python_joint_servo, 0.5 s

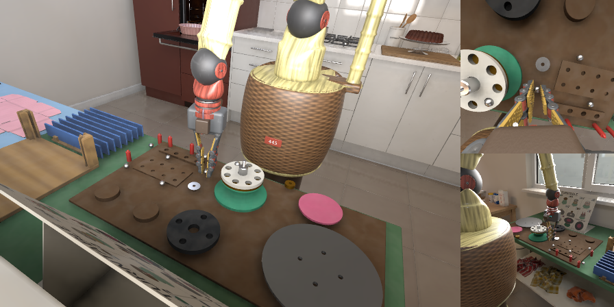R joints 16 17 42 104 2 16 -30, 461 -118 51, 1 1 -100, 22 -98 0, 15. Torso joints 250. Camera 998 178 483, -78 -33 -53, -43 90 7
arm.servo_j([0.275, 0.304, 0.727, 1.815, 0.028, 0.286, -0.519])
arm.gripper.move(0.015)
torso.move(0.250)

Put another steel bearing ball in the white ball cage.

arm.servo_j([0.108, 0.169, 0.617, 1.853, 0.019, 0.498, -0.214])
arm.gripper.move(0.013)
